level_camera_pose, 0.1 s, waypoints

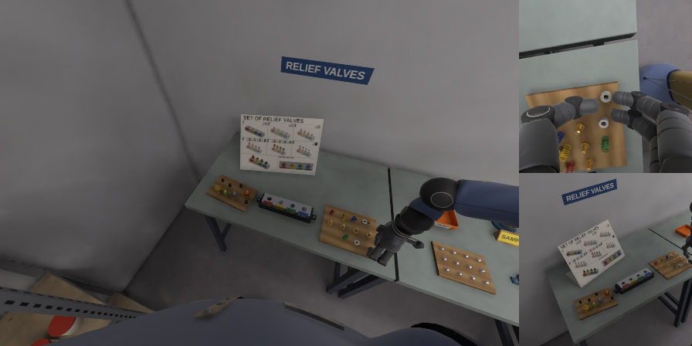R 457 782 259, 0 100 0, -54 0 -84, 17, tips 0 -21 158, 15 19 160, -15 19 160. Base. Camera 830, 0 77 64, 100 1 0
R614695315500600500446500416017t500500500i500500500m500500500 B500500500

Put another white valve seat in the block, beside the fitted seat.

R614697315500600501446501416017
